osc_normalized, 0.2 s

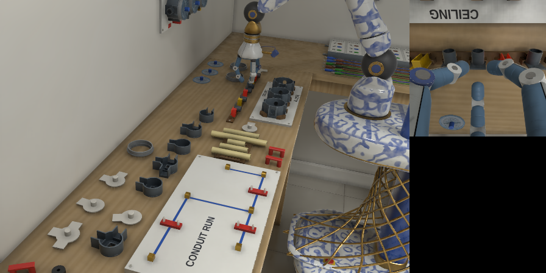R 499 -32 65, 0 0 -100, 52 86 0, 27, tips 0 -21 147, 19 11 147, -18 10 146. Base. Camera 255 1476 655, 22 -84 -49, -96 -28 5

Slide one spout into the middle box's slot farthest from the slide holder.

[-0.004, 0.000, -0.098, 0.000, 0.000, 0.007, 0.75, 0.000, 0.014, 0.000, -0.008, -0.006, -0.001, 0.006, -0.003, 0.000, 0.000, 0.000, 0.000]
